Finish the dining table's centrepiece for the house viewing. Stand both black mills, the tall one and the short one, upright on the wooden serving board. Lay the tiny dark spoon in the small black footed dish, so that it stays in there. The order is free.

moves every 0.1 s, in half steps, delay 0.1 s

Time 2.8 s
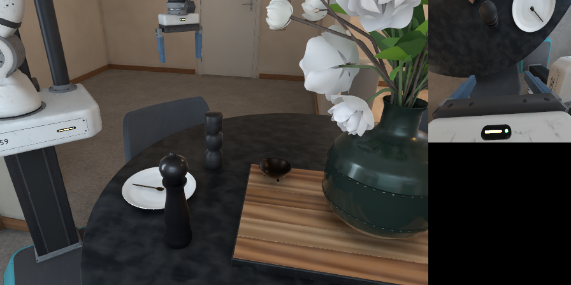C527 R473554495499600500414499449110e396449473

hold
R497508488500498500500
R494522469500496500500
R490538448500492500500
R487552430500486500500
R485562419500480500500
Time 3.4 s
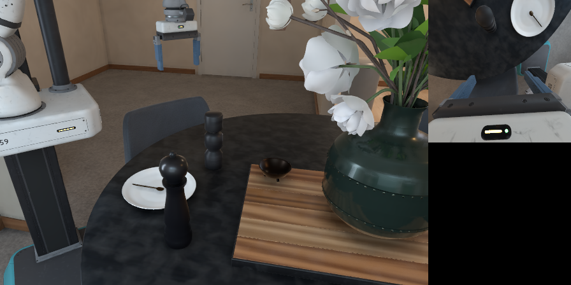C527 R471561485499600500417499444110e397449470

R484564415502476501500
R484564415500472500500
R485564413501470498500
R484564415501468498500
R482564414500468500500
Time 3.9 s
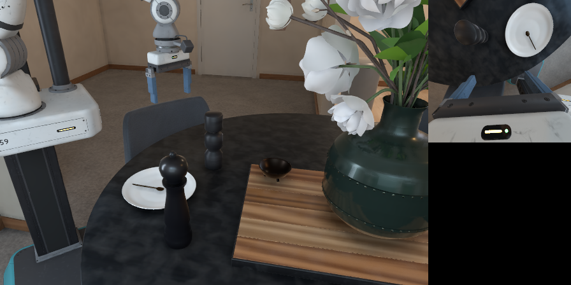C527 R467576466499600502432501427110e401451464

R484562415500468500500
R484562418501468498500
R484562418500468497500
R484562415500470497500
R484562415498472499500
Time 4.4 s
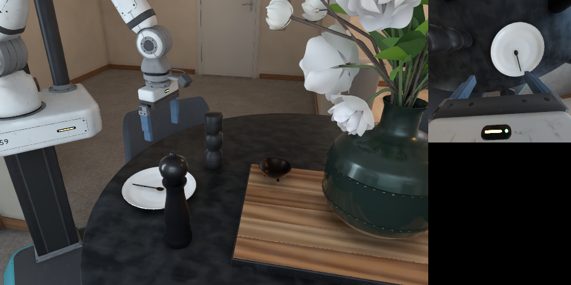C527 R463594442500600503458503409110e412458450

R483564412498474499500
R484564415498478499500
R484560418501484498500
R487550433501488498500
R492536450
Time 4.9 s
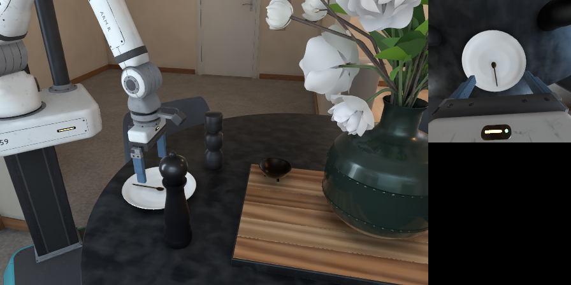C527 R459609422500600504473504404110e419466438

R494520472497496500500
R496508489
hold
hold
R500500500
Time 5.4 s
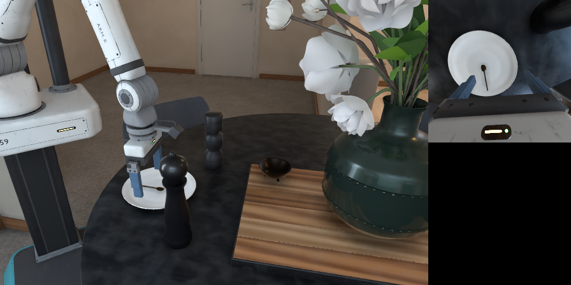C527 R458613417500600503476503403110e421470432

R501512498
R501528498
R501540498
R501544498
R501538498
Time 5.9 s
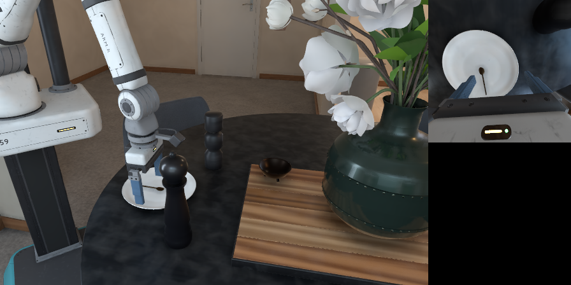C527 R458619417500600503476503403110e424473431

R500530500
R501524506
R501520511
R502516510
R502512504
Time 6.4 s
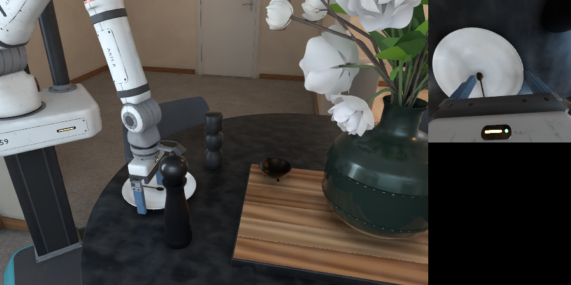C527 R458626418500600503476503403110e429479429

R500512500
R500516500
R500512500
hold
hold
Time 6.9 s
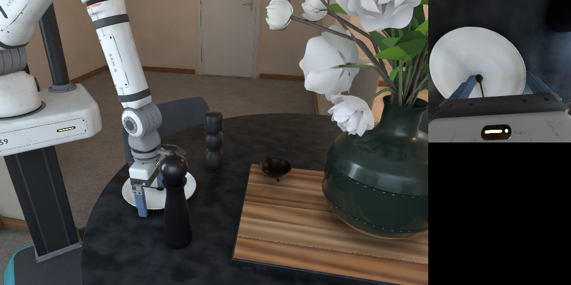C527 R458628418501600504476504403110e430482429

R500502500
R500500500497502500468
R500498500
hold
hold
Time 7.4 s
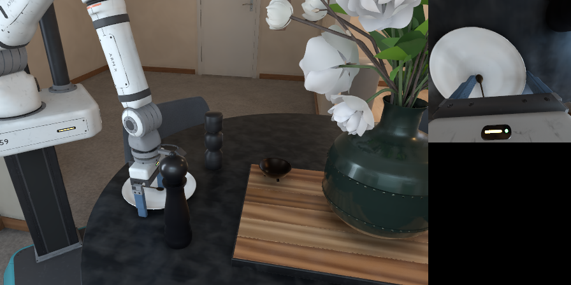C527 R458628418501600503475503403110e430481429

hold
hold
hold
hold
hold
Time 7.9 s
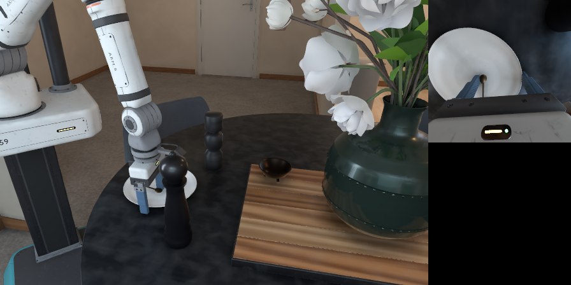C527 R458628418501600504475504403084e430481429

hold
hold
hold
hold
hold
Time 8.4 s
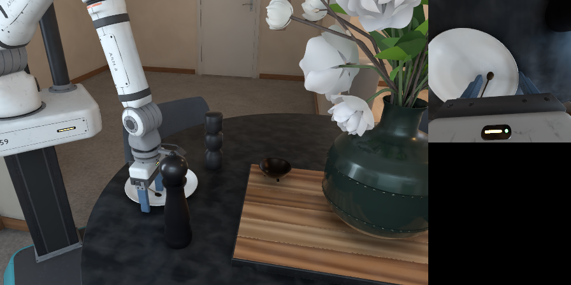C527 R458628418501600503475503403078e430481429

R500478500500500500510
R499456502
R497454503500506500500
R497470507500512500460
R497488513499520502460
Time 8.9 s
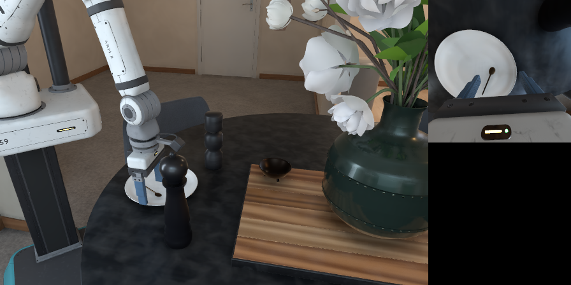C527 R458620419501600503471503404085e426475431

R496496517499526502460
R494500521499528502460
R494500521499530502460
R492500519497530500460
R495500519497530500500
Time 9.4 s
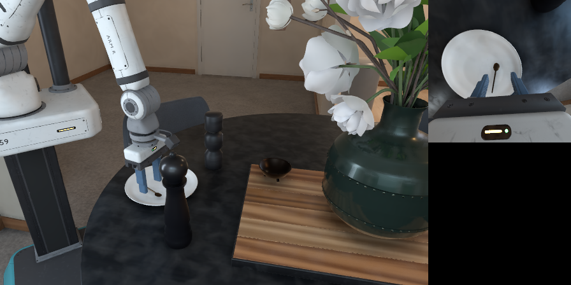C527 R457620423500600502451501413045e426474434

R495502519497528500500
R493506518500526500500
R494518513500518500500
R498532506500510500500
R500536503500504500500
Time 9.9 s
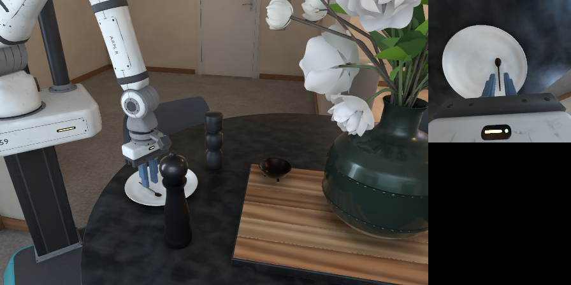C527 R455623428500600500433500425018e427475437

R500530500
R500516500
hold
hold
R500500500500500500482
hold
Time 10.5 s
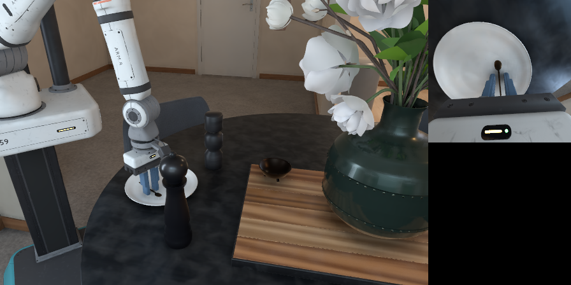C527 R455628428500600500433500426018e431479436

hold
hold
hold
hold
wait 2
R500478500
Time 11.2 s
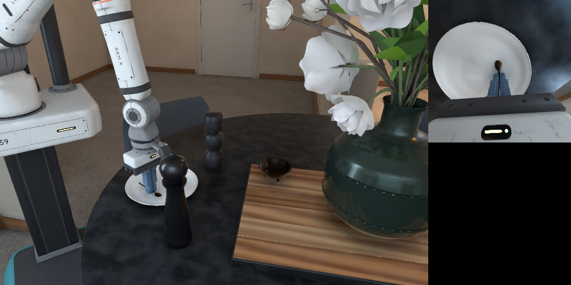C527 R455628428500600500433500426002e431479436

R500458500
R499448502
R500456500
R500474500
hold
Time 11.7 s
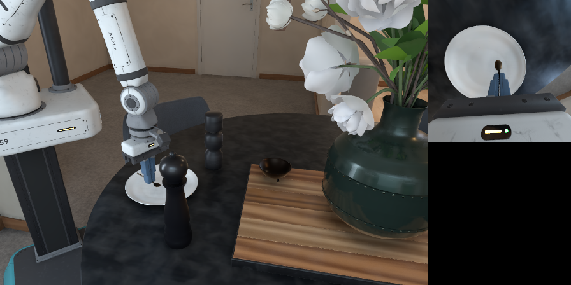C527 R456618428500600500433500426002e425472438

hold
R500500500
R504498501
R522494502
R543490504501502498500
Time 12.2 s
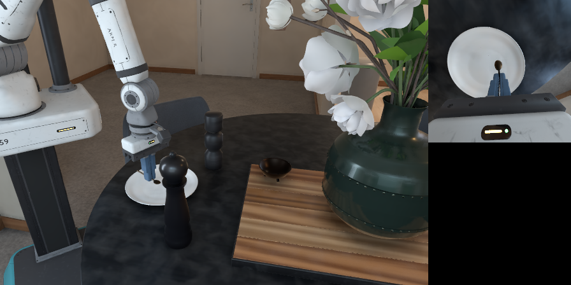C527 R456617428500600500433500426002e425471438

R570486505503506497500
R587482506507510495500
R599478508509512495500
R602478510513514493500
R604478511519518492500
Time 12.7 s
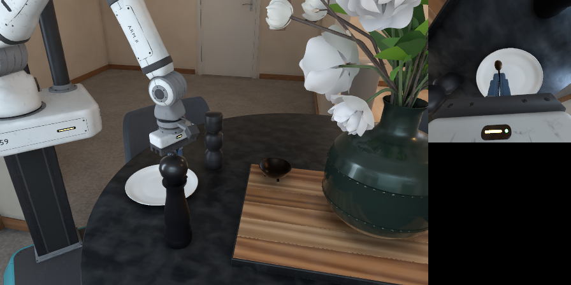C527 R476613429503600505427506431002e428474440

R604478511522520492500
R605478510526520490500
R605478510527518488500
R606480511527518486500
R605482513524518486500
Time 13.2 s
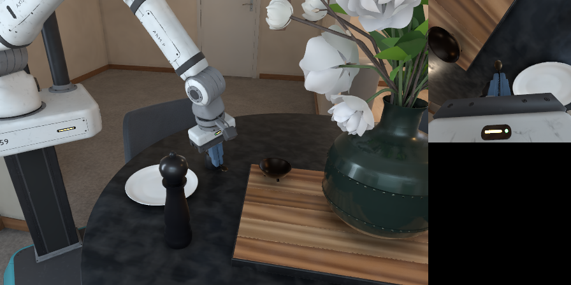C527 R504608432513596524418524448002e434482437

R607486514521516486500
R604490517521512486500
R599498523523508488500
R588502525524506489500
R566502520521502493500
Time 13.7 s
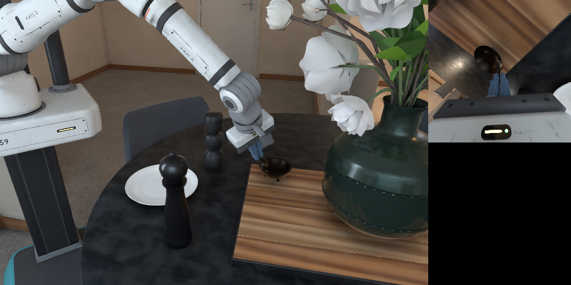C527 R532605437528586542417544465002e444500434

R543502514515500497500
R519500508
R505500504504500498500
hold
hold
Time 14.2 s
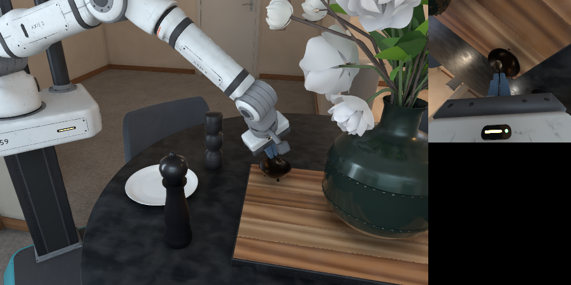C527 R538606439529582549418548469002e446507433

R508516506
R511532512
R510542510
R505536504
R500528500
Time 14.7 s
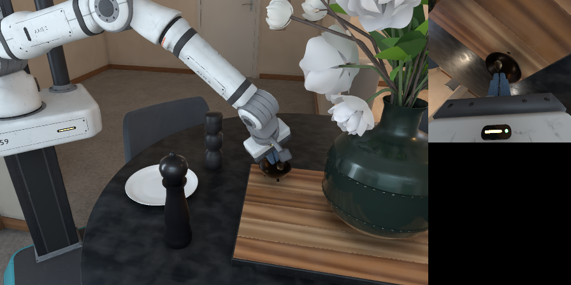C527 R540612440529582549418548469002e448511434

R500522500
hold
hold
hold
R499500502
R500500500500500500512
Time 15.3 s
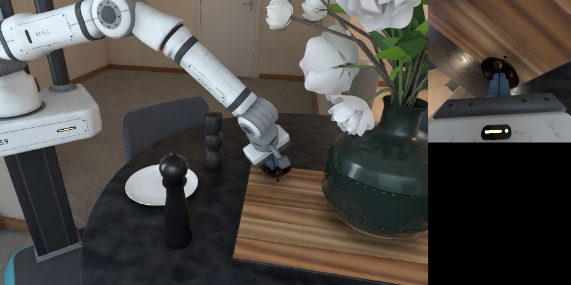C527 R540616440529582549418548469002e449515434

hold
hold
hold
hold
hold
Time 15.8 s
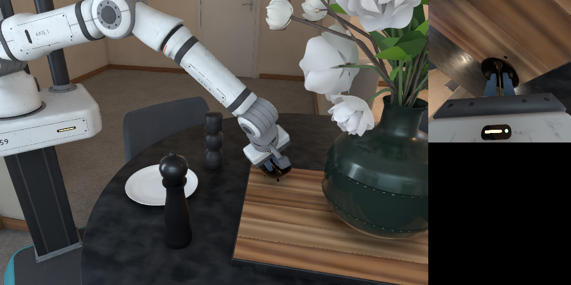C527 R540616440529582549418548469014e449515434

R493480489500502500500
R486462479500504500500
R483454473497504500500
R483464476494504501500
R481478479486504499500
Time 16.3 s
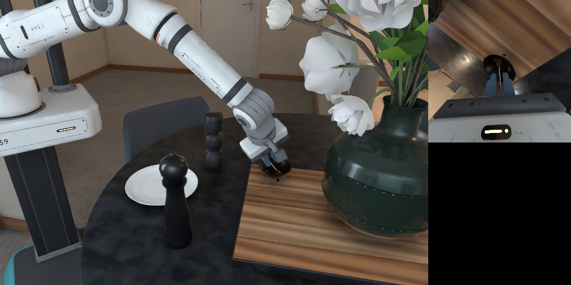C527 R537609436530583547417547470014e447509432

R474490482476506498500
R465494482468506498500
R458494479463504498514
R449494474461502497500
R440492472461502497528
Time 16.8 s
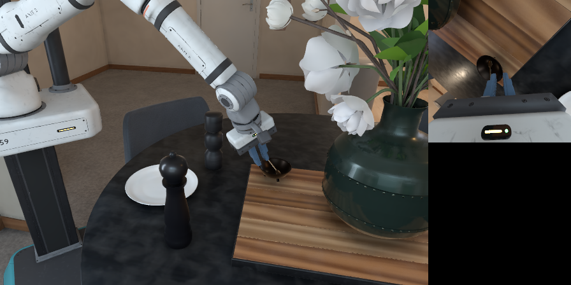C527 R529606431533591524417540463015e442494436

R429492471461500497500
R423490469461496494531
R418490468463494491500
R418488468466492488526
R421488470473490483500
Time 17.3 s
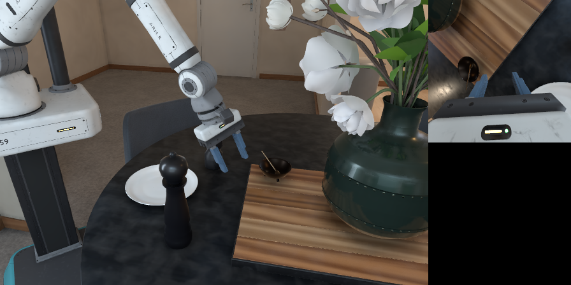C527 R510604423539592494420530449059e432478441

R428488475476488478500
R433488472475492477500
R441488468471498479513
R448488469467506484500
R454488471466512488500
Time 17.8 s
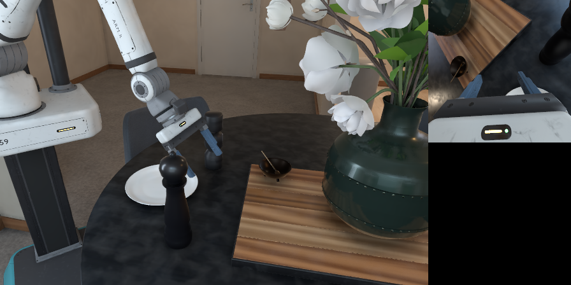C527 R491600415556578473429529436085e423469442

R459490472466516491500
R461490472467520494500
R464490471467522497500
R467490471468524498500
R467490471470526499500
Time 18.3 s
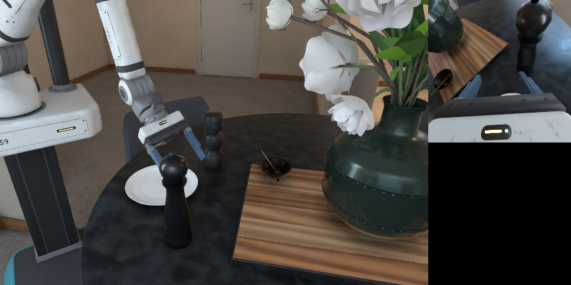C527 R482598409554564445421516441085e425470446

R467490471473528502500
R467490471475528503500
R468490472476526504500
R472494477482522503500
R480494484488516503500
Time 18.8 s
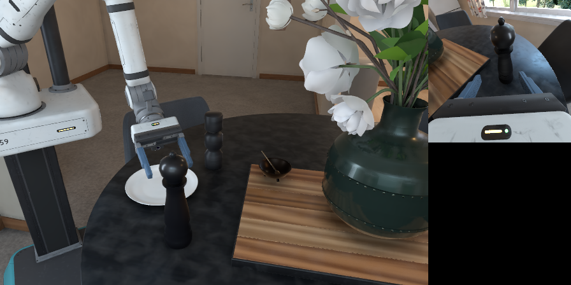C527 R473595401535549420408502460085e432476451

hold
R496500499
hold
R500500500
hold
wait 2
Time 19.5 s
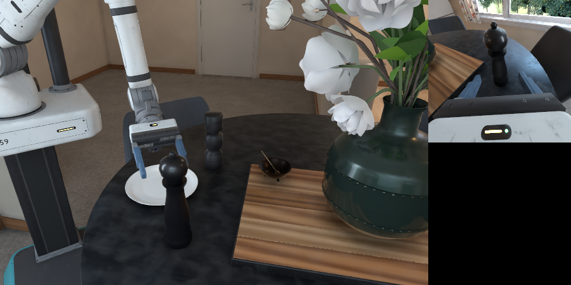C527 R471595400532547418407500463085e432476451

R501498498
hold
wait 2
R508504483500502500500
R516510464
R522516444
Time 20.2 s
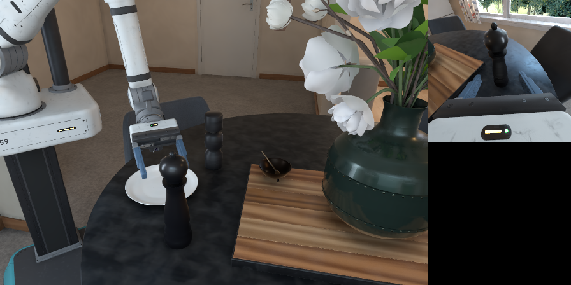C527 R473595397532547418407500464085e433478448

R527518434
R526516436
R523514446500498500460
R516510461500498500460
R511506473500500500460
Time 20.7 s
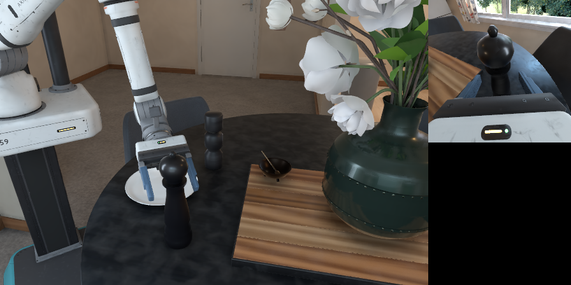C527 R479600382532547418407500464083e434483438

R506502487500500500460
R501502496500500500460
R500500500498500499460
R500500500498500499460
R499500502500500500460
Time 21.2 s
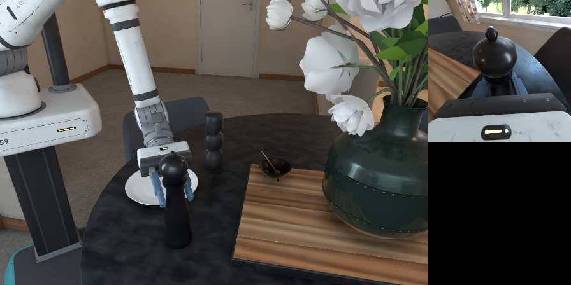C527 R480600380532547418407500464043e435484437

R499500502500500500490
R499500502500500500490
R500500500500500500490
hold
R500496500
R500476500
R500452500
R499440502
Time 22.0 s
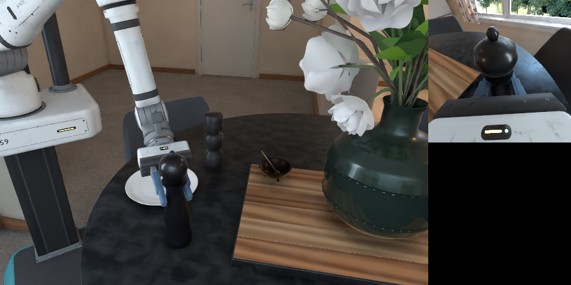C527 R480598380532547418407500464043e432480437

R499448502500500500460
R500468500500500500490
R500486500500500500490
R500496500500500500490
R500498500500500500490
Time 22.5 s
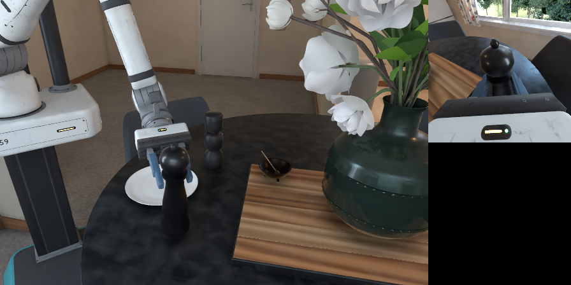C527 R480589380532547418407500464048e428475439

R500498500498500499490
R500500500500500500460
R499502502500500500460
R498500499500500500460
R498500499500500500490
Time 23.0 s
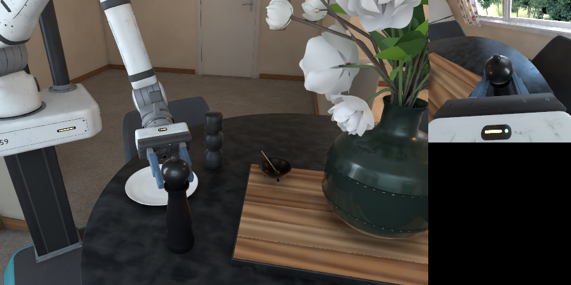C527 R480589380532547418407500464049e428475439

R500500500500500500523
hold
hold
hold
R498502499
